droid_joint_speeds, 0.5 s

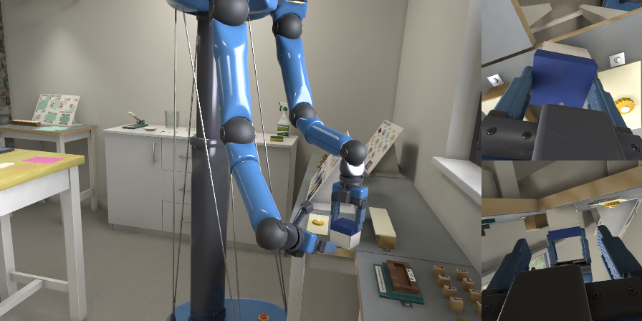R joints 39 12 47 58 -98 51, 410 -242 875, 23 90 -37, -97 25 0, 88. L joints -40 22 62 0 -84 -64, 451 -91 888, 0 0 -100, -97 24 0, 70. Torso joints 841. Base. Camera 692 -1190 1318, -48 85 -22, 86 50 4

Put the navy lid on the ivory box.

[0.01, 0.00, 0.01, 0.00, -0.01, 0.00, 0.07, 0.00, 0.00, 0.00, 0.00, 0.01, 0.01, 0.08, 0.000, 0.000, 0.000, 0.000]
